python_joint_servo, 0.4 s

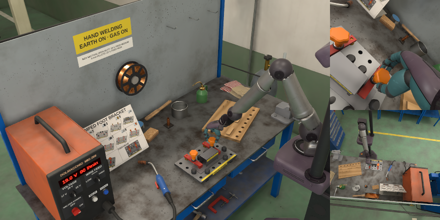R joints -28 31 -6 116 38 -4 -28, 507 188 109, -1 1 -100, 97 23 -1, 34, tips 16 23 124, 25 71 125, 6 72 125, -10 42 56, -22 41 51. Torso joints 747. Base. Camera -436 1335 1332, 63 -54 -57, -67 -74 -5
arm.servo_j([-0.485, 0.545, -0.102, 2.026, 0.657, -0.075, -0.486])
arm.gripper.move(0.034)
arm.move_thumb(0.016, 0.023, 0.124)
arm.move_index(0.025, 0.071, 0.125)
arm.move_middle(0.006, 0.072, 0.125)
arm.move_ring(-0.010, 0.042, 0.056)
arm.move_little(-0.022, 0.041, 0.051)
torso.move(0.747)
base.move(0.000, 0.000, 0.000)

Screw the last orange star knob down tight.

arm.servo_j([-1.132, 0.727, -0.793, 1.997, 1.067, 0.110, -0.329])
arm.gripper.move(0.019)
arm.move_thumb(0.018, 0.057, 0.112)
arm.move_index(0.021, 0.053, 0.119)
arm.move_middle(0.005, 0.055, 0.119)
arm.move_ring(-0.011, 0.043, 0.056)
arm.move_little(-0.021, 0.041, 0.050)
base.move(0.000, 0.000, -0.001)
